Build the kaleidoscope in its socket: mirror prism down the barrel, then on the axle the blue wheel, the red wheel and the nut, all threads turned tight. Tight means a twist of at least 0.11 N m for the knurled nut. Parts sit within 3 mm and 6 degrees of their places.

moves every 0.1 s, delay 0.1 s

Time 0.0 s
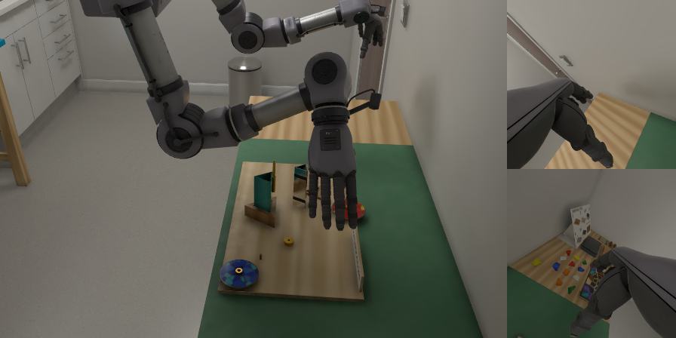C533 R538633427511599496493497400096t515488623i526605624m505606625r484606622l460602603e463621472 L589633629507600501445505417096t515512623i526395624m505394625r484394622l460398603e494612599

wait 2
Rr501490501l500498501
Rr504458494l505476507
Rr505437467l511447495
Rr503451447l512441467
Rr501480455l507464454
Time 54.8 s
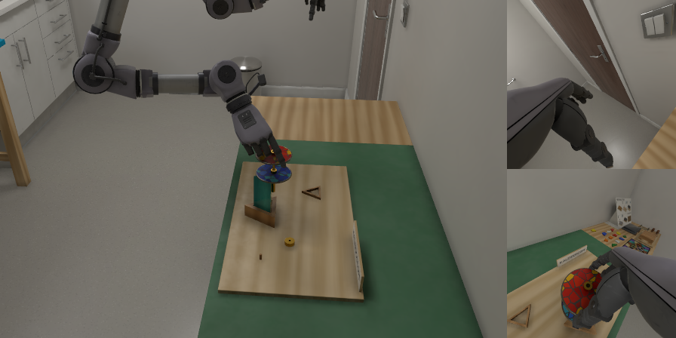C533 R510664520535593515533503406059t515496625i525596626m505545563r488543556l472539551e403616536 L557633729507600503460505409096t515512623i526395624m505394625r484394622l460398603e469612683

R501504501
R502505501498500500500
R501505500
R500506500
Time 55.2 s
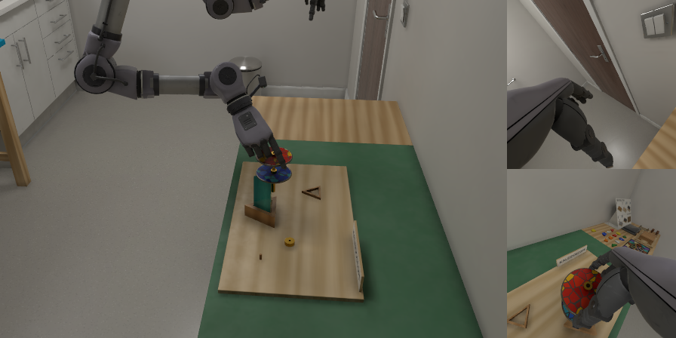C533 R510665520535593514533502406059t515496625i525596626m505545563r488543556l472539551e403616538 L557633729507600503460505409096t515512623i526395624m505394625r484394622l460398603e469612683

R500506500
R500506500
R500506500
hold
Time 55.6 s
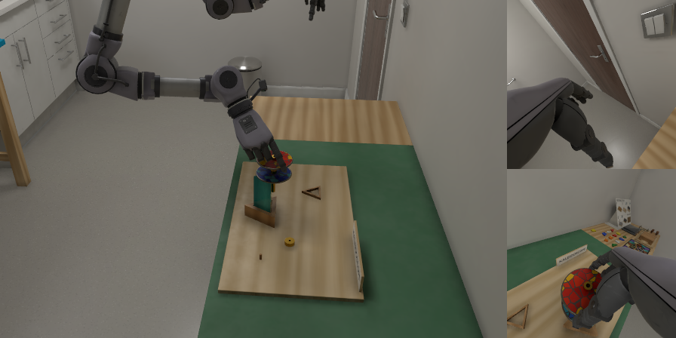C533 R510668520535593513533501406059t515496625i525596626m505545563r488543556l472539551e404617539 L557633729507600503460505409096t515512623i526395624m505394625r484394622l460398603e469612683

R500500500
R499499500
hold
hold
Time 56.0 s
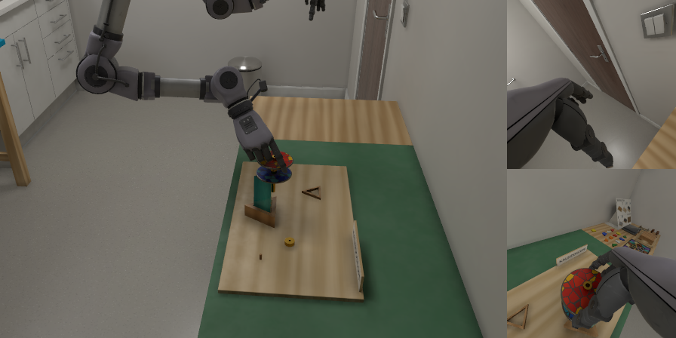C533 R511668520535593513533501406059t515496625i525596626m505545563r488543556l472539551e404617538 L557633729507600503460505409096t515512623i526395624m505394625r484394622l460398603e469612683

hold
hold
R500507501
R499512501
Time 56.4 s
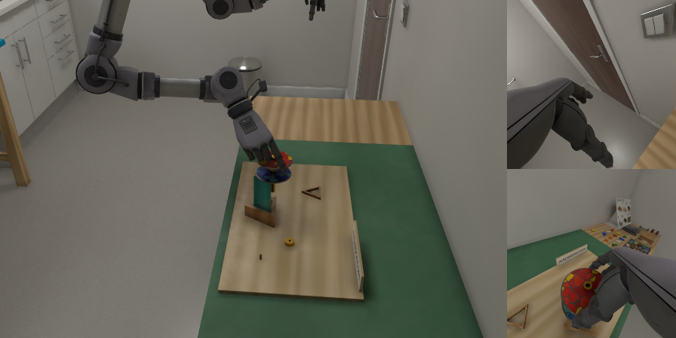C533 R510668520535593513533501406059t515496625i525596626m505545563r488543556l472539551e404617538 L557633729507600502460505409096t515512623i526395624m505394625r484394622l460398603e469612683

R498514501t499511502i499491502l500501500
R499511501
R501505500
R501502500501500500500t502509501
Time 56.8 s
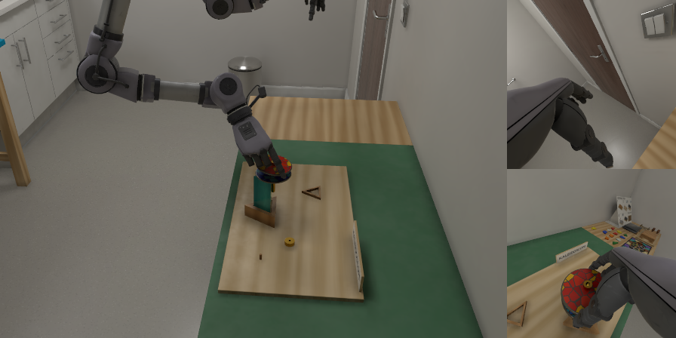C533 R510672520534593513533501406058t514497625i525597627m505545563r488543556l472540551e404617540 L557633729507600503460505409096t515512623i526395624m505394625r484394622l460398603e469612683

hold
hold
R500499500t501507501i499492501
R500498500t500502501i500498501
